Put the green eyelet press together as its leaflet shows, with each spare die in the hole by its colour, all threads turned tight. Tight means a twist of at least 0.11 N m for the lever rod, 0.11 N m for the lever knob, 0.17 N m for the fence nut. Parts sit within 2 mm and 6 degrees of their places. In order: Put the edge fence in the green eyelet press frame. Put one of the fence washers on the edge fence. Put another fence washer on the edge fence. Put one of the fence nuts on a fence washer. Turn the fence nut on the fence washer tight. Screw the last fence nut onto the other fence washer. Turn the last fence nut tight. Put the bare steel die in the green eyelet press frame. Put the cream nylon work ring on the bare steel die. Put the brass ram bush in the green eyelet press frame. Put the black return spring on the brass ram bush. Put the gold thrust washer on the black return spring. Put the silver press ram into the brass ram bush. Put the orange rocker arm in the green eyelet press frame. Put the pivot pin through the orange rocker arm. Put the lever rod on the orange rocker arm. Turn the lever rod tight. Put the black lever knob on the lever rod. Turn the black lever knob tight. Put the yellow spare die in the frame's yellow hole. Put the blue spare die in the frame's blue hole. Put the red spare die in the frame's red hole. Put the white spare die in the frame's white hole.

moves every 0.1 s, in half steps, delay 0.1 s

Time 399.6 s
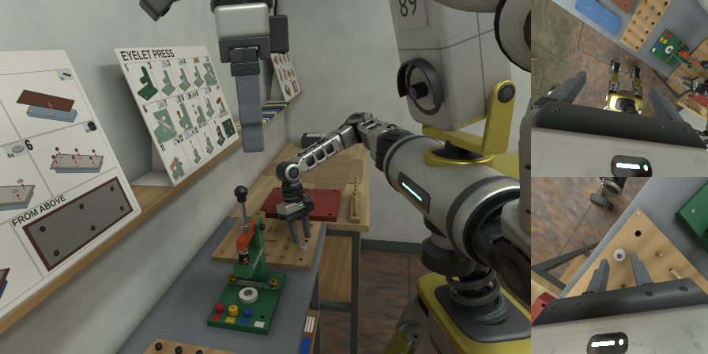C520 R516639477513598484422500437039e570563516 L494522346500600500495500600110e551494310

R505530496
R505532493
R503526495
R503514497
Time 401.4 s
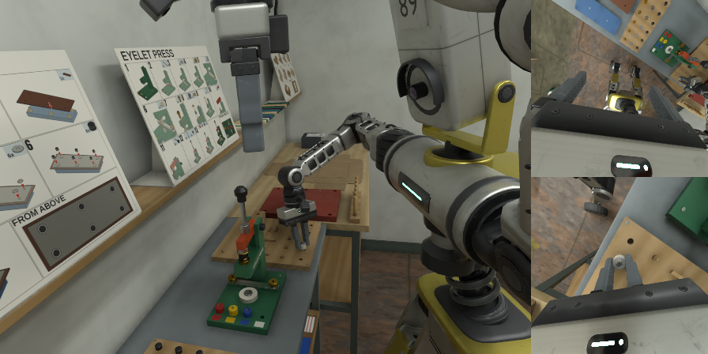C520 R515641470509598481410500456021e568563516 L494522346500600500495500600110e551494310

R477486428500564500500
R476488427497564500500
R474486428497566500500
R474486428497566500500e434494487
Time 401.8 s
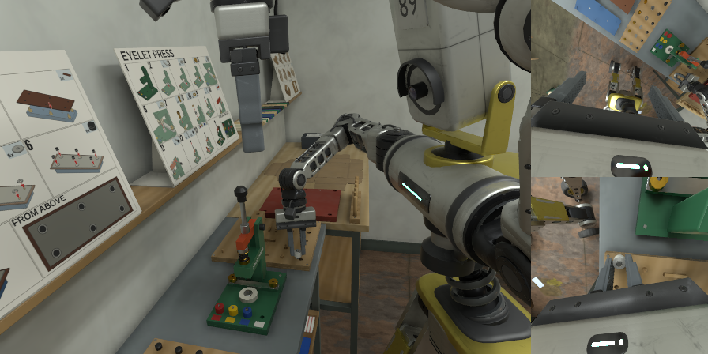C520 R510638455500598479400500502021e559563515 L494522346500600500495500600110e551494310

R473490426497566500500e421490480
R468492427498566501500
R467494429498566501500
R466496427497566503500
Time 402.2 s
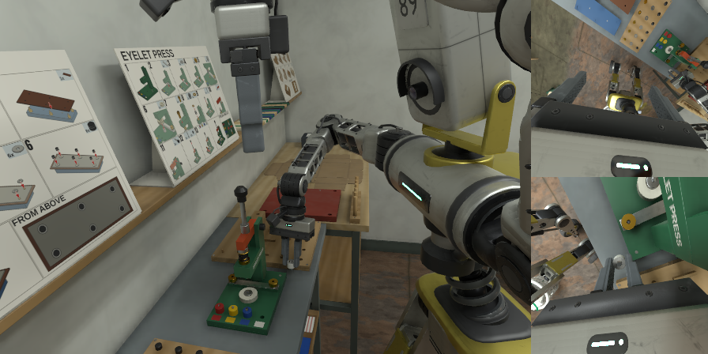C520 R504635440489598481412500548021e543562511 L494522346500600500495500600110e551494310

R463502427498566501500
R460506427497566500500
R454508426499566498500e408508420
R453512427500566500500
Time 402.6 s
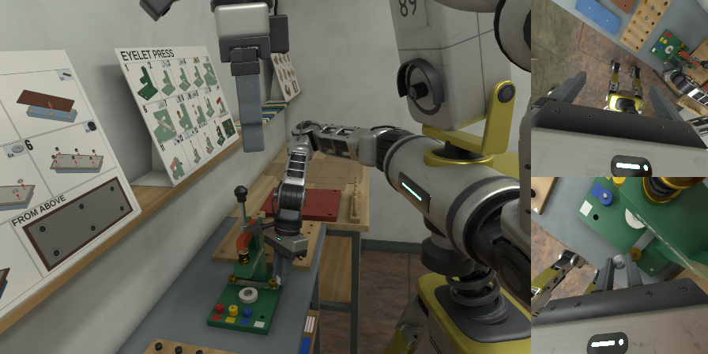C520 R496636424481597487444500583021e523564499 L494522346500600500495500600110e551494310

R454514432500566497500
R459516441499562496500
R474518462500544497500
R489518483500524500500
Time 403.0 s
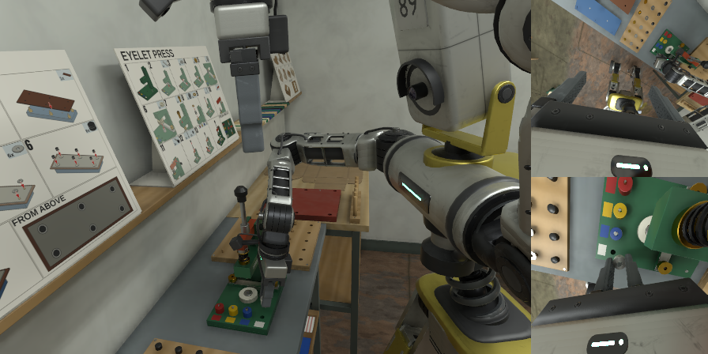C520 R486639409479598497489500599021e508567480 L494522346500600500495500600110e551494310

R496512495500510500500
R500504500500504500500
R500500500
hold
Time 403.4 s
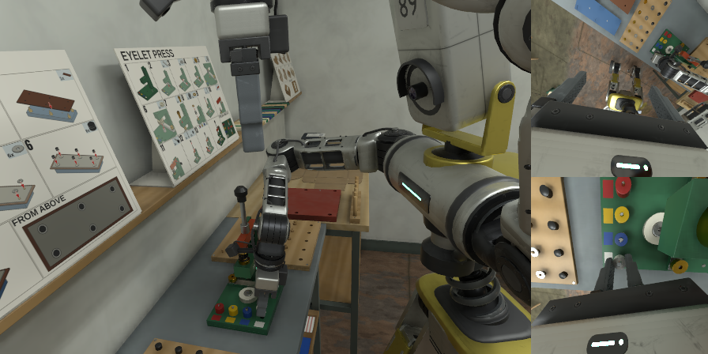C520 R485641407479598500501500600021e506570476 L494522346500600500495500600110e551494310

hold
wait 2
R500504500
R498506501
R500510500
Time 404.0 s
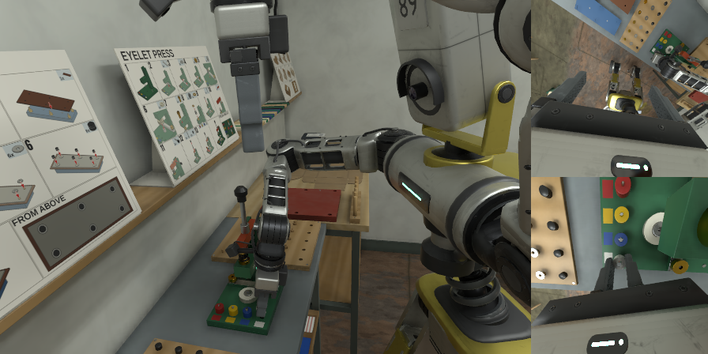C520 R485642407479598500501500600021e506570476 L494522346500600500495500600110e551494310

R500512500
R500516500
R500516500
R500510500
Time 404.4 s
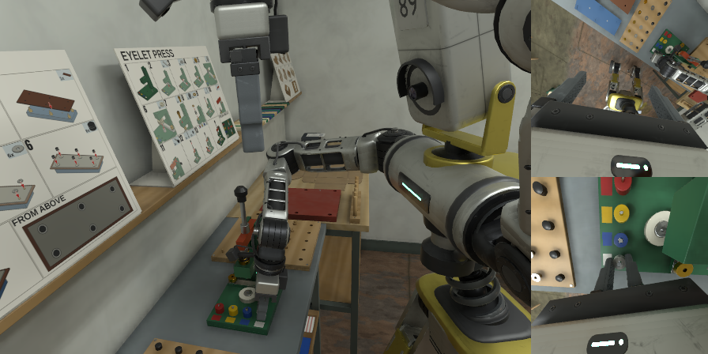C520 R485645407479598500500500600021e506571476 L494522346500600500495500600110e551494310

hold
hold
R500502500500500500510
R500502500500500500509
hold
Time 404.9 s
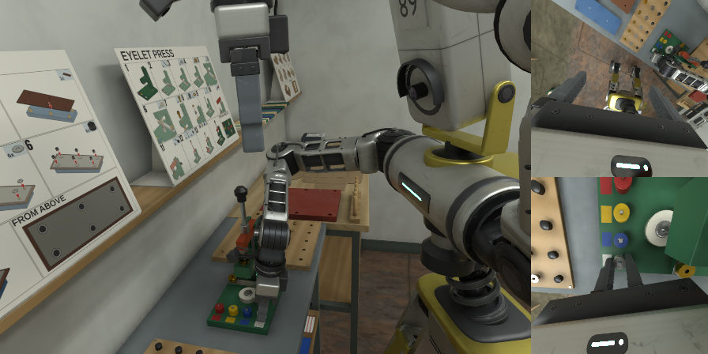C520 R485645407479598500501500600021e506572476 L494522346500600500495500600110e551494310

hold
R503490500
R507474499499500498500e499480506
R520458499499500496517
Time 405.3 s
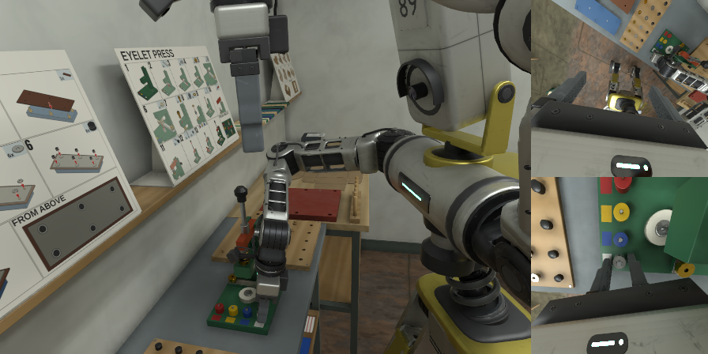C520 R485644407479598500500500600030e506572476 L494522346500600500495500600110e551494310

R537448495501500494500
R549446493500500497514
R552450493501500502500
R546460496501500504500
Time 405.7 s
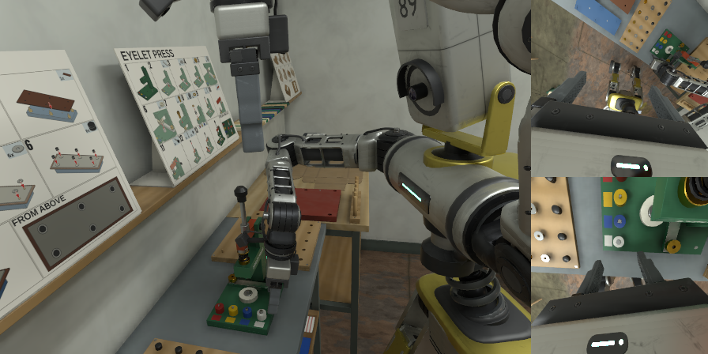C520 R493633406481598500501500600060e506566477 L494522346500600500495500600110e551494310

R534472498
R520484499
R507494499500500500500
R502498499
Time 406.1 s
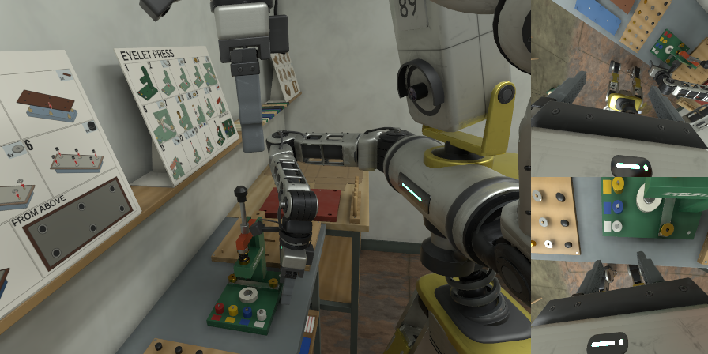C520 R500628406479598500501500600060e505564477 L494522346500600500495500600110e551494310

hold
hold
hold
hold
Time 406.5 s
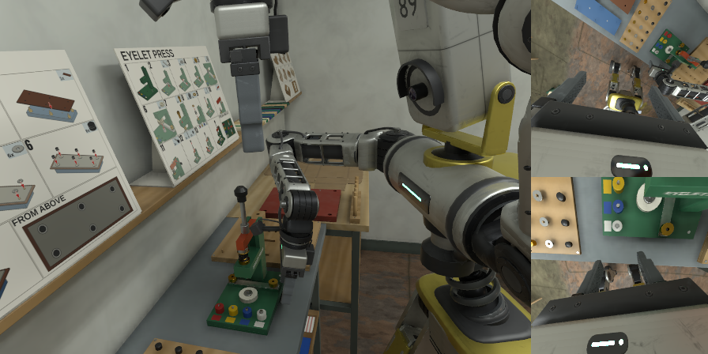C520 R500628406479598500501500600060e505564477 L494522346500600500495500600110e551494310

hold
hold
hold
hold
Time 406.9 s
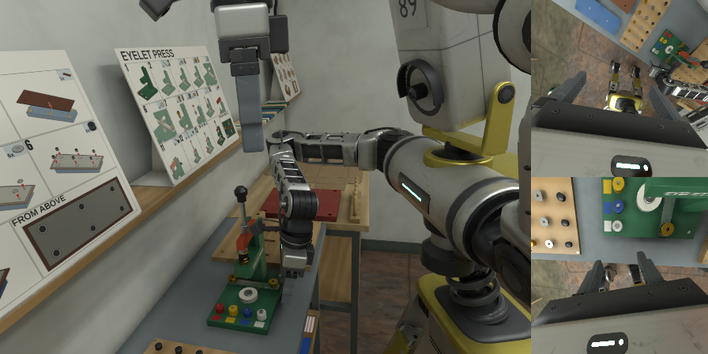C520 R500628406479598500501500600060e505564477 L494522346500600500495500600110e551494310

done
